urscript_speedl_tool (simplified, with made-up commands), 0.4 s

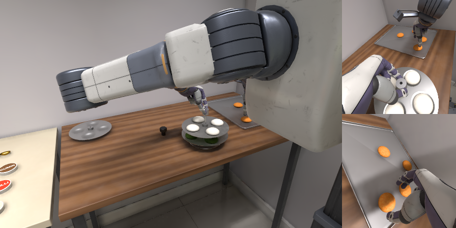R 366 415 935, 1 100 0, 57 -1 82, 66, tips 15 6 125, 24 87 125, 6 87 125, -10 40 66, -21 39 59. L 129 337 775, 43 89 -15, -34 1 -94, 10, tips 15 -29 124, 16 -62 126, 7 -45 63, -10 -42 56, -22 -42 51. Base. Camera 484, -1 42 91, 100 3 0

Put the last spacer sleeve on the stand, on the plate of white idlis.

right: speedl(in_tool([0.000, 0.000, 0.000, 0.00, 0.00, 0.00]), a=5)
right: rq_move(79)
right: set_thumb([0.000, 0.000, 0.000])
right: set_index([0.000, 0.000, 0.000])
right: set_middle([0.000, 0.000, 0.000])
right: set_ring([0.000, 0.000, 0.000])
right: set_little([0.000, 0.000, 0.000])
left: speedl(in_tool([-0.018, 0.000, 0.036, 0.00, 0.00, 0.00]), a=5)
left: rq_move(255)
left: set_thumb([0.000, 0.000, 0.000])
left: set_index([0.000, 0.000, 0.000])
left: set_middle([0.000, 0.000, 0.000])
left: set_ring([0.000, 0.000, 0.000])
left: set_little([0.000, 0.000, 0.000])
set_base([0.000, 0.000, 0.000])
